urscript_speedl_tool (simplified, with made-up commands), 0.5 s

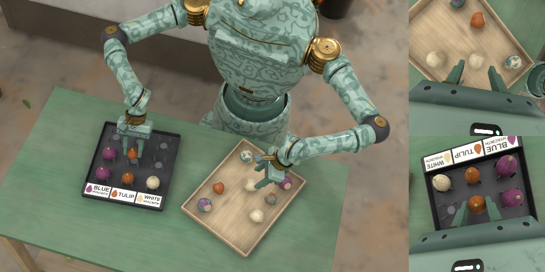R -186 1671 970, -10 87 -48, -98 -1 19, 38. L 236 1653 871, -43 90 2, 6 1 100, 55. Base. Camera 1739, 3 85 53, 100 -3 0

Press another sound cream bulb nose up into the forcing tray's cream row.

right: speedl(in_tool([-0.032, -0.001, 0.060, -0.03, 0.01, -0.01]), a=5)
right: rq_move(253)
left: speedl(in_tool([-0.012, 0.001, 0.072, 0.00, 0.00, 0.00]), a=5)
left: rq_move(129)
set_base([0.000, 0.000, 0.000])
